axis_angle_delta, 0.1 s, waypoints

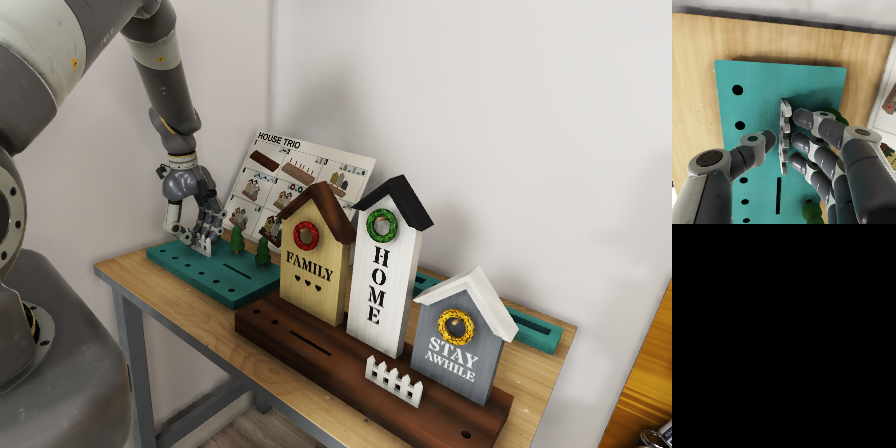R 534 507 65, 13 1 -99, 99 10 13, 17, tips 0 -21 176, 30 19 178, 0 19 178, -30 19 178. Base. Camera 76 -340 492, 69 62 -38, 69 -72 8

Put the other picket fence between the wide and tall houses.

position: 0.0 -0.1 0.0; rotation: -0.57 -0.78 0.26 0.3; gripper: 1.2; thumb: 0.0 0.4 0.0; index: 0.0 -0.4 0.0; middle: 0.0 -0.5 0.0; ring: 0.0 -0.4 0.0
base: 0.0 0.0 0.0
